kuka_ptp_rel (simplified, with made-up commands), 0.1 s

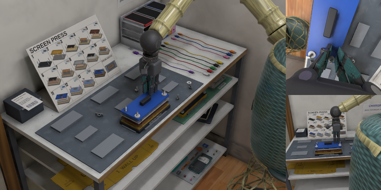R joints 129 20 55 112 -60 -62 -3, 630 31 94, 0 0 -100, 97 -24 0, 20. Torso joints 492. Base. Camera 80 1346 1107, 33 -74 -59, -91 -40 0

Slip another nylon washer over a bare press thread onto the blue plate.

PTP_REL {A1 0.01, A2 0.11, A3 0.00, A4 0.01, A5 0.05, A6 -0.01, A7 -0.08}
GRIP(31.3)
